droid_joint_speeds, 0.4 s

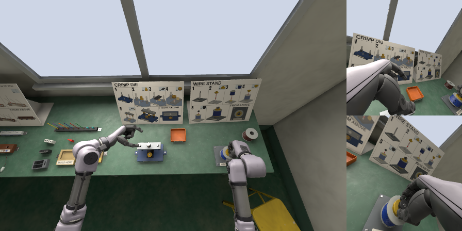R joints -14 6 117 -3 -67 16, 401 -314 115, 0 2 -100, 98 -21 0, 21, tips 15 29 124, 22 64 124, 5 66 124, -12 42 56, -28 40 51. L joints -7 23 121 65 -62 25, 440 173 232, -7 -82 -57, -100 9 0, 37, tips 15 -11 125, 24 -81 126, 5 -44 74, -11 -40 66, -27 -38 59. Torso joints 578. Base. Head 0 62. Camera 224 0 872, 47 0 -88, 0 -100 0

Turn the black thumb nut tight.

[0.38, -0.54, -0.55, -1.45, -0.60, 1.88, 0.94, -0.002, -0.007, 0.003, 0.002, 0.005, 0.002, 0.000, 0.003, 0.002, 0.000, 0.000, 0.000, 0.000, 0.000, 0.000, 0.00, 0.00, 0.00, 0.00, 0.00, 0.00, 0.62, 0.000, 0.000, 0.000, 0.000, 0.000, 0.000, 0.000, 0.000, 0.000, 0.000, 0.000, 0.000, 0.000, 0.000, 0.000, 0.000, 0.000, 0.000, 0.000, 0.00, 0.00]
